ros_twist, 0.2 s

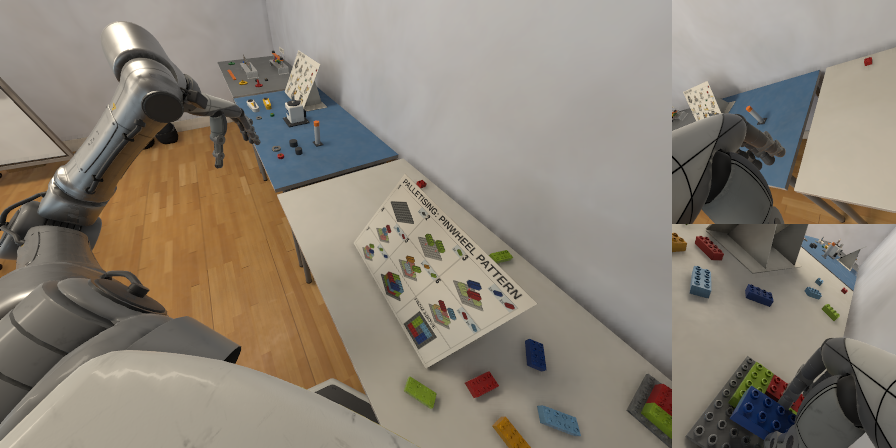R 423 -668 59, 0 0 -100, 55 84 0, 13, tips 15 31 134, 17 71 135, 7 48 68, -11 47 60. L 495 457 366, 0 0 -100, -100 0 0, 104, tips 9 10 133, 25 -112 135, 7 -113 135, -11 -113 131. Base. Camera 126 31 665, 61 27 -75, 40 -91 0

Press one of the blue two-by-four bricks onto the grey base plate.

right_twist: {linear: {x: -0.046, y: -0.001, z: -0.015}, angular: {x: -0.01, y: 0.04, z: -0.11}}
right_gripper: {position: 0.000}
right_thumb: {thumb_x: 0.000, thumb_y: 0.000, thumb_z: 0.000}
right_index: {index_x: 0.000, index_y: 0.000, index_z: 0.000}
right_middle: {middle_x: 0.000, middle_y: 0.000, middle_z: 0.000}
right_ring: {ring_x: 0.000, ring_y: 0.000, ring_z: 0.000}
left_twist: {linear: {x: 0.000, y: 0.000, z: 0.000}, angular: {x: 0.00, y: 0.00, z: 0.00}}
left_gripper: {position: 0.104}
left_thumb: {thumb_x: 0.000, thumb_y: 0.000, thumb_z: 0.000}
left_index: {index_x: 0.000, index_y: 0.000, index_z: 0.000}
left_middle: {middle_x: 0.000, middle_y: 0.000, middle_z: 0.000}
left_ring: {ring_x: 0.000, ring_y: 0.000, ring_z: 0.000}
cmd_vel: {linear: {x: 0.000, y: 0.000}, angular: {z: 0.00}}
